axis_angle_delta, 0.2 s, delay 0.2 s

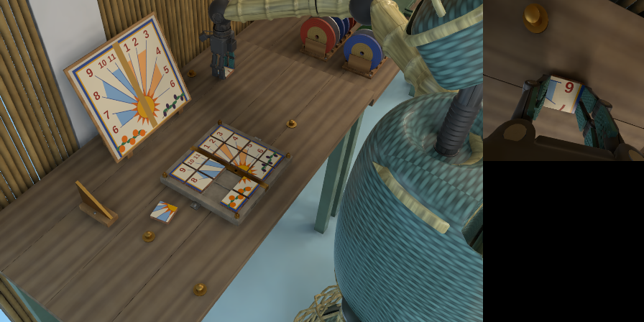R 946 -289 20, 0 0 -100, 25 -97 0, 56. Base. Camera -109 682 1095, 47 -48 -74, -71 -71 0

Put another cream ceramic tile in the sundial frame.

position: 0.0 0.0 0.9; gripper: 5.3
base: 0.0 0.0 0.0
